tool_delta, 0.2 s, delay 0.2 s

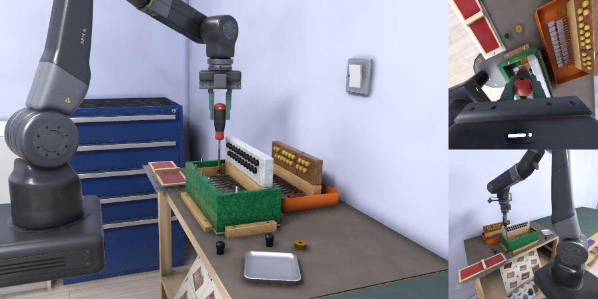R -10 158 1077, 0 100 0, 100 0 2, 31. Base. Camera 387, 0 23 97, 100 -1 0

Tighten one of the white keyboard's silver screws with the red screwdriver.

R500499504501499604491
